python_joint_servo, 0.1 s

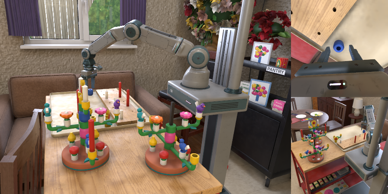R joints 31 66 -14 58 15 57 -4, 596 -410 55, 0 0 -100, 66 75 0, 60. Torso joints 589. Base. Camera 741 1062 493, -33 -89 -32, -94 33 4
arm.servo_j([0.542, 1.158, -0.241, 1.013, 0.265, 0.995, -0.061])
arm.gripper.move(0.060)
torso.move(0.589)
base.move(0.000, 0.000, 0.000)

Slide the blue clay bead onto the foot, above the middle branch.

arm.servo_j([0.547, 1.186, -0.236, 1.008, 0.267, 0.973, -0.066])
